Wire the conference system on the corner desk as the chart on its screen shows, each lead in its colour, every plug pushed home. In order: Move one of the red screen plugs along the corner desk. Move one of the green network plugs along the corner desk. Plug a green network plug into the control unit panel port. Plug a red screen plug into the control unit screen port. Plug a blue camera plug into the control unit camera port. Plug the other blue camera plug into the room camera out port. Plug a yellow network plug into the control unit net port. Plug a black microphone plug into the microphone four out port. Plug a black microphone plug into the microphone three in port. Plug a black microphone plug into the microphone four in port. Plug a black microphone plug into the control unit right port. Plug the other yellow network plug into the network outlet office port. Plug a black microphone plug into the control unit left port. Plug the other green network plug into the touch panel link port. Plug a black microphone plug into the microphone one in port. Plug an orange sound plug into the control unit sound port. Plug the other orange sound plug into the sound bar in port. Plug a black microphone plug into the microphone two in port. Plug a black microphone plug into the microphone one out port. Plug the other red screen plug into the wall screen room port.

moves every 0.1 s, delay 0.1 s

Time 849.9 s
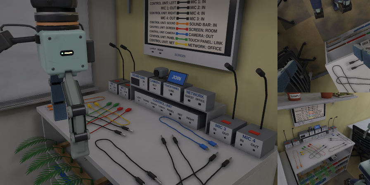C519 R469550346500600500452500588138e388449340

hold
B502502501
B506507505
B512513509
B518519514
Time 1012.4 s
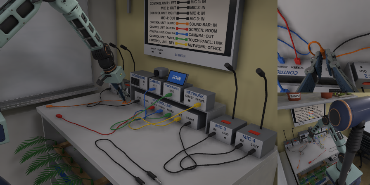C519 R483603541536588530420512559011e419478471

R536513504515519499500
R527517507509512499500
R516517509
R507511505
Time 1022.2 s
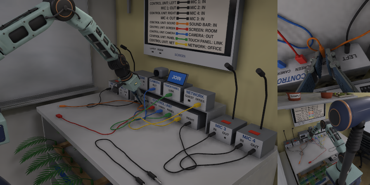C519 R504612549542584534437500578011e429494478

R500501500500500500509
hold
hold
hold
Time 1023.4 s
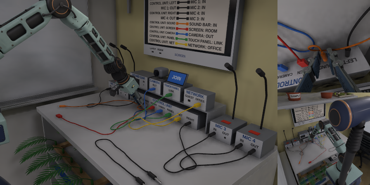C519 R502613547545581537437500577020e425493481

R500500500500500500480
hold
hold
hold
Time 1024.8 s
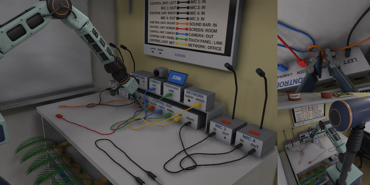C519 R502613547545581537437500577011e425493481

R507500506
R508500507
R501502501500500500500
R501501501
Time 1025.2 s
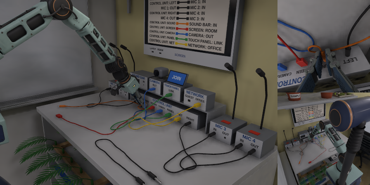C519 R502613548545582536437500577011e426494480

hold
hold
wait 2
R500500500
hold
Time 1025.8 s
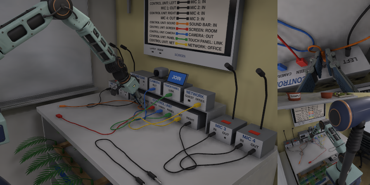C519 R502613548545582536437500577011e426494480

hold
hold
R500500500500500500525
hold
hold
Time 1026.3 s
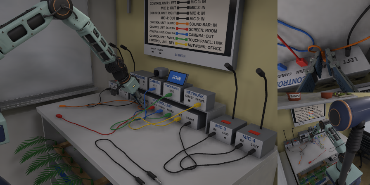C519 R502613548545582536437500577012e426493480

hold
hold
hold
hold
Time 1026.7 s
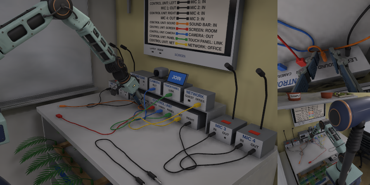C519 R502613548545582536437500577035e426493480

R496493497
R490482492501499499500
R478475491498494500500
R466475492492487502500
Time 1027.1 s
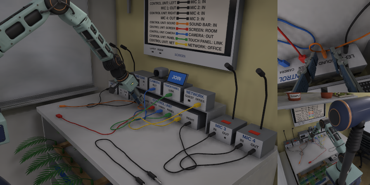C519 R499608545545581537435501576036e424489479

R461483496487482502500
R461492501486478503500
R462498504487475504500
R464499504488475504500
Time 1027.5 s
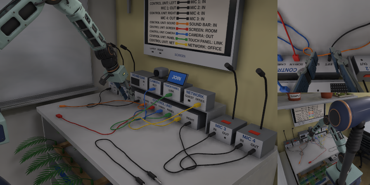C519 R483602544532589533416510554036e423480469

R463499505489474504500
R463500505490473505500
R464501504492474505500
R464500505493474505500
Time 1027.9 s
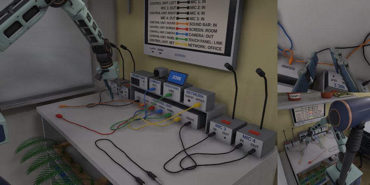C519 R467601546515595528402511516036e429481462

R463500505494473506500
R464500505495473506500
R464501504496473507500
R463500505497473507500
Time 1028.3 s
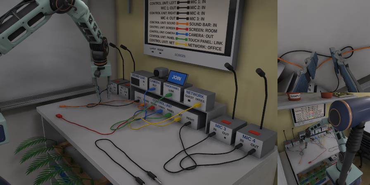C519 R451601548498597523403504475036e434485460

R464501505499473507500
R464501504500474507500e514520500
R464501504501474508500
R464501505502474508500
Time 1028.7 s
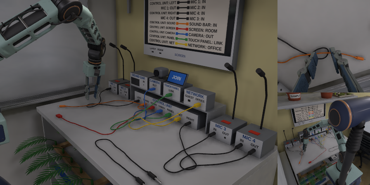C519 R435601549480597517421494439036e439492460

R463501505504474508500
R463501505505474509500
R464501504505475509500
R463501505507475510500
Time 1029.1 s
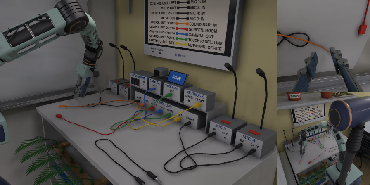C519 R418601551462592511453491412036e443502462

R465501505508477510500
R468502504508479509500
R473501503507483508500
R480501502505487506500
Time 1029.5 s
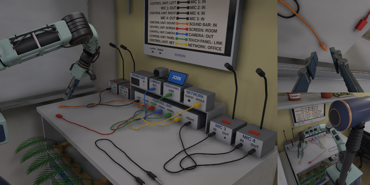C519 R404601553448585505486497401036e446512466

R488501501503492503500
hold
hold
hold
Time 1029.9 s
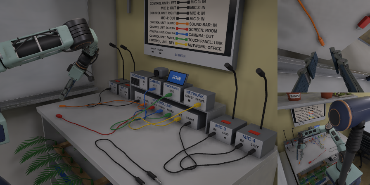C519 R399601553444583503496501400036e446517468

hold
R499512501500496501500
R498524502500492502500
R497526502499494501500e498523513
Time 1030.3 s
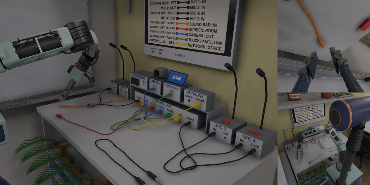C519 R399605554443582501500501400036e446519469

R497522501
R498515500
R500510500500500500500
R500505500
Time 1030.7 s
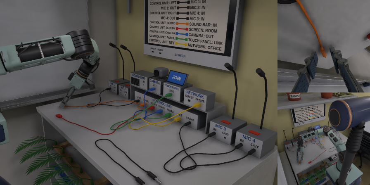C519 R398613554442582498504500400036e446526473

hold
hold
R500502500500500500490
R500502500500500500490
R500502500500500500490
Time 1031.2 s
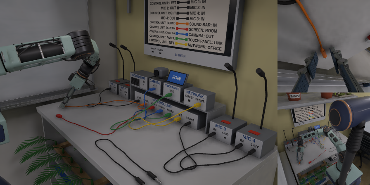C519 R398613554442581498504501400035e446527473

R500502499500500500473
hold
hold
hold
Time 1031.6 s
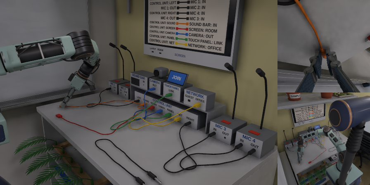C519 R398614554442581498504501400012e446527473

hold
R501493500499500499500
R503479500499501499500
R505469499497507497500
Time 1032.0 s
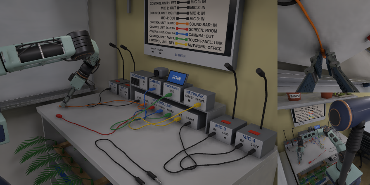C519 R399613554442582498504500400011e446526473

R509468498494515493500
R511474497492521490500
R511481497491524490500
R511485496492524490500
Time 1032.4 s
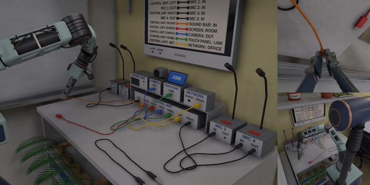C519 R402600553451587502483493402011e444511469

R510488497493524490500e486465492
R510488496494526490500
R510488496495526491500
R510488496496526491500
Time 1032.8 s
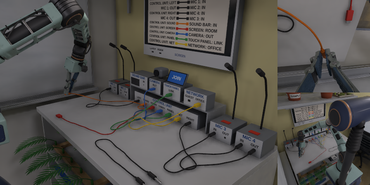C519 R406595552466594508446488417011e437494466

R510488497497526492500
R510488497499526492500
R510488496500526492500
R509488496501527493500
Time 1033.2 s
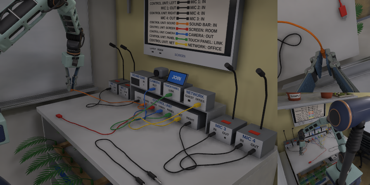C519 R411590550483597515417494445011e427480463

R509488496502527493500
R510489497504527494500
R510489497505527494500
R510489496505526495500
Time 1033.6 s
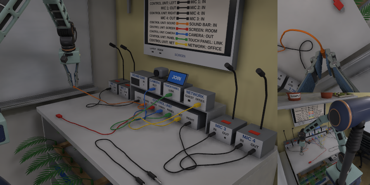C519 R415585548501598522401504484011e413467461

R509489496506526495500
R509489496508527495500
R510489496510526495500
R510490496511526496500
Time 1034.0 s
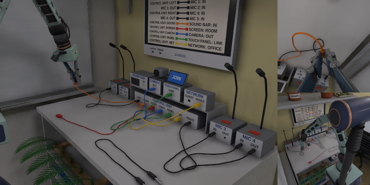C519 R420580547518595527404511524011e398460459

R511490497511526497500
R515491496512525497500
R523492495513524497500
R532496494512520498500
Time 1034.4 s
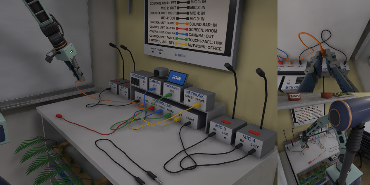C519 R425576545534588533421508560011e387456458

R540501495509514498500e504503505
R544506495505508499500
R545508495
R545509495
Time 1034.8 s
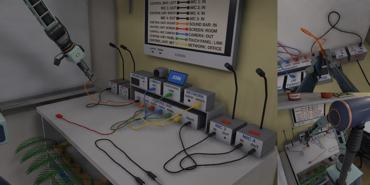C519 R442576543544582536436500577011e387457460

R545508496501500499500
R545508496
R545508496
R544509497
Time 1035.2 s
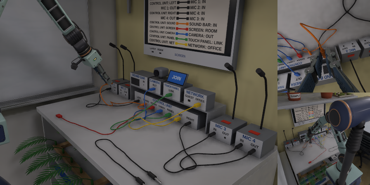C519 R461581541544582537437499577011e397461463

R544509499
R544508503
R542507508
R536505512
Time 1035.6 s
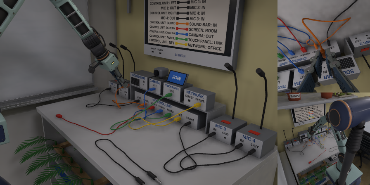C519 R481585542544582537437499577011e412468463

R526503514
R515501511
R506501506
hold
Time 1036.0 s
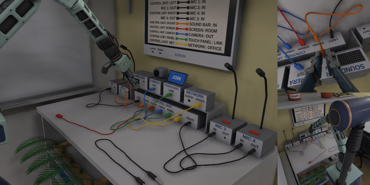C519 R493586547544582537437499577011e423476463

R499499500
hold
hold
hold
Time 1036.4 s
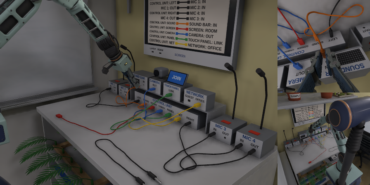C519 R493586548544582537437499577011e423476464

R501500500
R502499500
R504498501
R504497502e507503496
R504498503
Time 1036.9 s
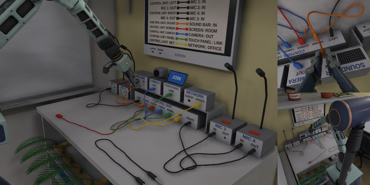C519 R494586548544582537437499577011e423477463

R505500503
R504501503
R504500504
R504499504
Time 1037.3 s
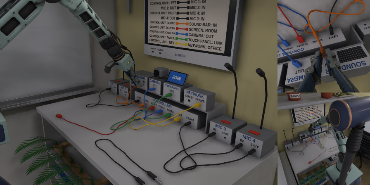C519 R496586549544582537437499577011e426478463

R505500504
R505500503
R505500504
R506500504
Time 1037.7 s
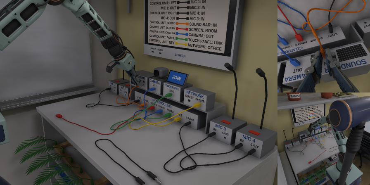C519 R497585550544582537437499577011e427480463

R506500504
R507500505
R508500506
R509500507
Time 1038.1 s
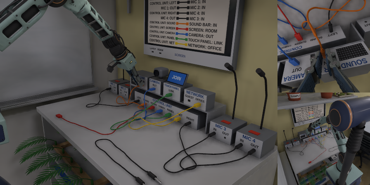C519 R499585551544582536437499577011e429481463

R509500506
R511500508
R512500509
R511500508
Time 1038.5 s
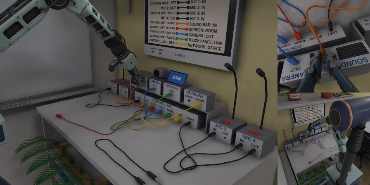C519 R500585552543583536437499577011e430483464

R500501500500500500500
R500500500500500499500
hold
hold
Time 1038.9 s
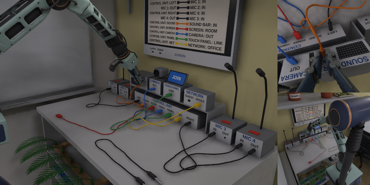C519 R500586553543583536437499577011e430483464

hold
hold
R501499500501500499525
hold
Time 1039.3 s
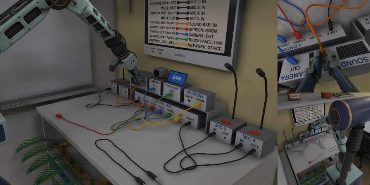C519 R500586553543583536437500577011e430483464

hold
R500500501501500500500
hold
hold
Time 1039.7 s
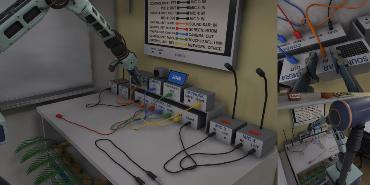C519 R500585553544582537437499577036e429482464

R499498499
R494488494
R488479485500502501500
R488478469499507503500
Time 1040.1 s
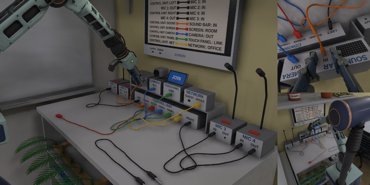C519 R499583552544582537437499577036e428480462

R491486455499511505500
R497498447499515506500
R501506444498518507500
R503511446498519507500
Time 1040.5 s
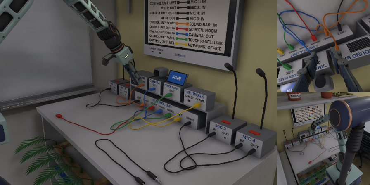C519 R496577534545585529450497586036e421470454

R504512443498519506500
R503511445498519505500e497494489
R503511444498520504500e498495490
R504512444497519503500
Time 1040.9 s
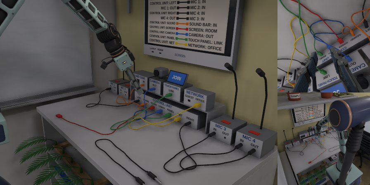C519 R497581510543589515476495597036e418466449

R504512445497519503500
R504511446498519502500
R504511444498520501500
R504511445497520500500
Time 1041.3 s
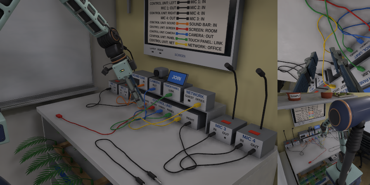C519 R499587485542591499506498600036e417465446

R504512446497519499500
R504512445497519498500
R504511445497519498500
R504511446497519497500e507506501
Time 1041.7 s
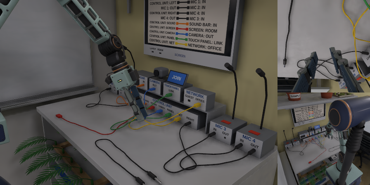C519 R501592461540590484535501594036e418465447

R504511446497519496500
R503512444497519496500
R504512446497518495500
R504511450497517494500
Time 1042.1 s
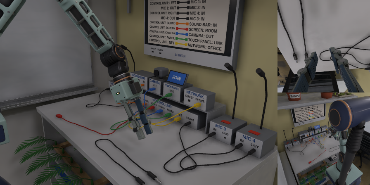C519 R503597436538587469561502579036e422468447

R503509455497515494500
R502506466497511496500
R502504477498507497500
R502502489499504498500
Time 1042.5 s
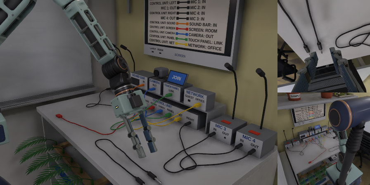C519 R505601417536583458577499564036e426473451

R500501497
hold
hold
R503513496499500500500
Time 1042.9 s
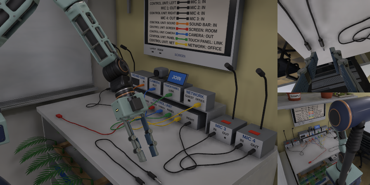C519 R505602414536582456579498561036e427475452

R506525491498500501500
R506528492e518522507
R503523495e514519507
R501516498e508514508
